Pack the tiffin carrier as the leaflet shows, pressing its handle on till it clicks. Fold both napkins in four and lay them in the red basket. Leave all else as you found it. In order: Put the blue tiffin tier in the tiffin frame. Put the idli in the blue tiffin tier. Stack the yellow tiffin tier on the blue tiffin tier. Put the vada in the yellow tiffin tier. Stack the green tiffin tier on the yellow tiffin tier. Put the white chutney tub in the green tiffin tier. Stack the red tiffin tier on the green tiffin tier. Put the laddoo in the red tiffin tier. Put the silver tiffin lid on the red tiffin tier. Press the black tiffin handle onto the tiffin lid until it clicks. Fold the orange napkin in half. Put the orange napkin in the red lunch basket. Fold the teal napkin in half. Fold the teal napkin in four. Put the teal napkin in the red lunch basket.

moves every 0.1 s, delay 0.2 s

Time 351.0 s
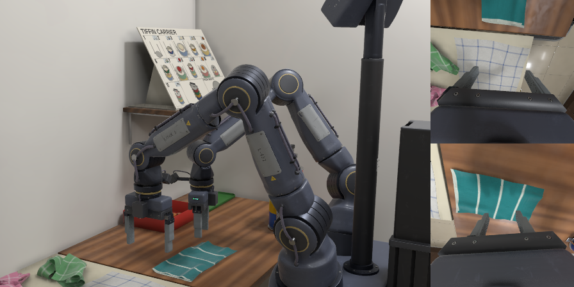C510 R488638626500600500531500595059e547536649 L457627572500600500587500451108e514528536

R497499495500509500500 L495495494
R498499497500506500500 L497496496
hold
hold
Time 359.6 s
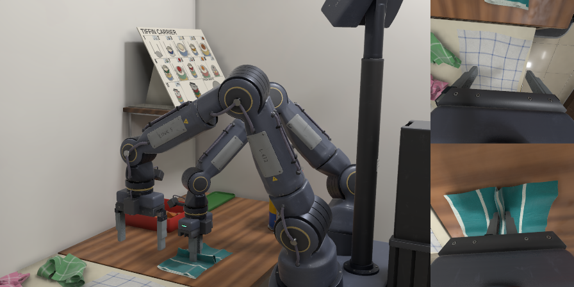C510 R484658625499600500553500585014e537544644 L453625568500600500587500451108e514528535

R502503500499500500496
hold
hold
hold
R501503500500500500496
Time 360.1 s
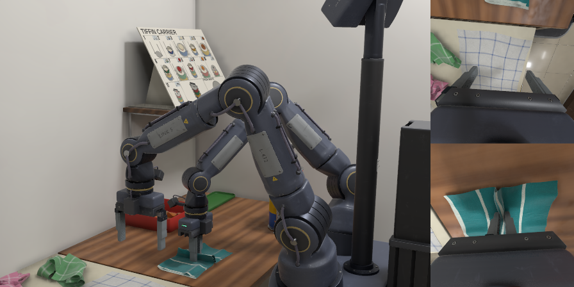C510 R484658625499600499553501585011e537544645 L453625568500600500587500451108e514528535

hold
hold
hold
R502503500500500500495
hold
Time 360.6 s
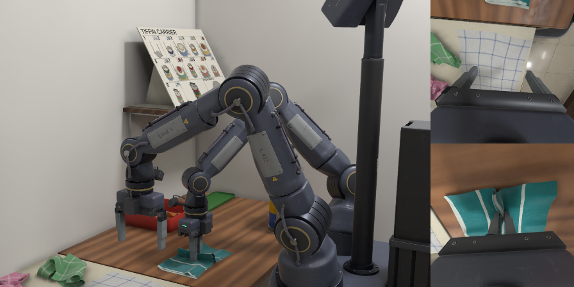C510 R484658625500600500553501585010e537544645 L453625568500600500587500451108e514528535

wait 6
R501502500
R502500500500500500510
R502499500500500500505
R502499500500500500520
R501499501
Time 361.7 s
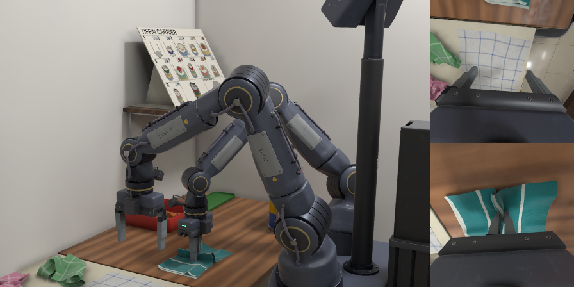C510 R484657625499600500553500585003e537544644 L453625568500600500587500451108e514528535

hold
R502498501
hold
hold
